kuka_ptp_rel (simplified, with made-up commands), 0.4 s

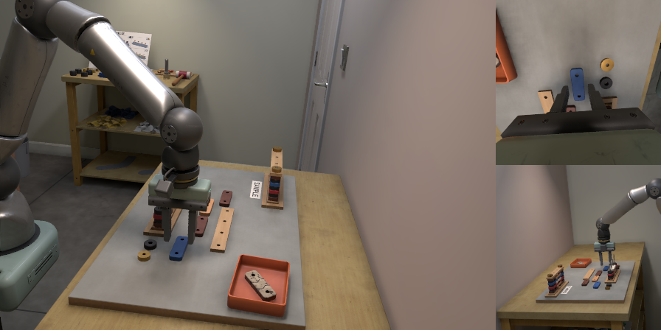R joints 73 18 -36 110 13 56 -113, -60 -443 53, 0 0 -100, 3 100 0, 37. Torso joints 404. Base. Camera -752 -579 501, 93 2 -38, 5 -99 8

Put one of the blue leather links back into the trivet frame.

PTP_REL {A1 0.67, A2 1.51, A3 0.69, A4 1.29, A5 1.26, A6 -2.55, A7 -1.01}
